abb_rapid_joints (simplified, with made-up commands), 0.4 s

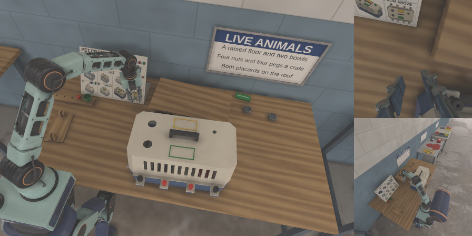R joints 21 36 -9 83 8 57 -57, 555 -257 226, 8 -2 -100, 42 -91 6, 34. Torso joints 314. Base. Camera -222 -567 1192, 58 6 -81, 17 -98 5
MoveAbsJ [20.5,35.8,-9.0,83.1,7.6,56.9,-56.5], v10, fine, tool0;
g_MoveTo 34.4;
Set_torso [314.1];
Set_base [0.0,0.0,0.0];

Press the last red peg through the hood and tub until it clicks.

MoveAbsJ [13.1,35.1,-4.4,86.3,3.4,55.3,-60.5], v300, fine, tool0;
g_MoveTo 37.4;
Set_base [0.0,-0.1,0.0];
